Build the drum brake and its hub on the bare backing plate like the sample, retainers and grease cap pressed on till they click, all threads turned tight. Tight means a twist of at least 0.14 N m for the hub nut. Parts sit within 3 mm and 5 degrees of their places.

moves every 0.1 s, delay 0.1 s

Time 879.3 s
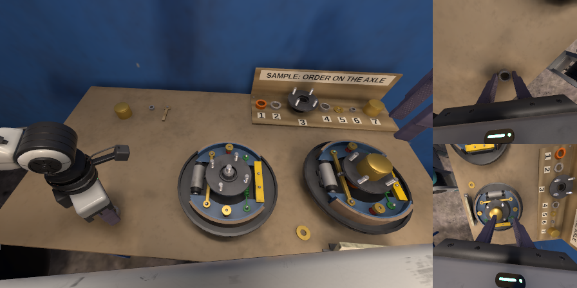C553 R589569317500600500535500594047e632522259 L431623292491599492564500423035e373528272 E496554

hold
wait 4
L503488500
L508476502
L520472505e511483515
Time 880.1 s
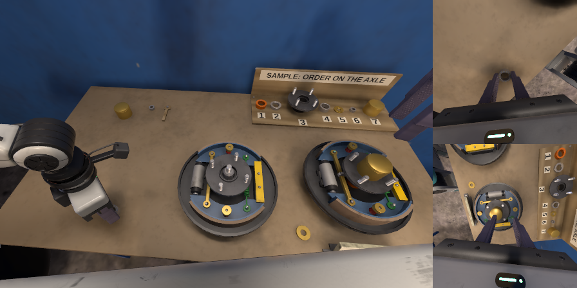C553 R589569317500600500535500594047e632522259 L433618293491599493564500423035e373526272 E496554

L533472507e523481529
L541473509e531483535
L545476510e535485535
L546477510e538486532
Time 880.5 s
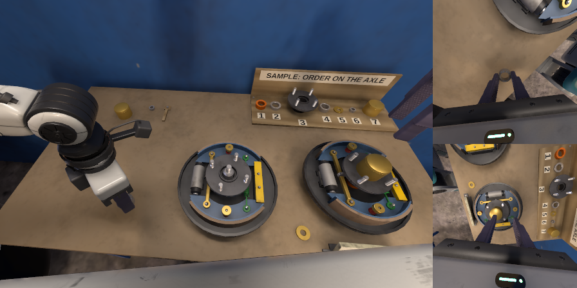C553 R589569317500600500535500594047e632522259 L447607296490599492564501423035e382520282 E496554

L547477511e539486528
L547477511e540486524
L546477510e541488521
L546477510e540487517
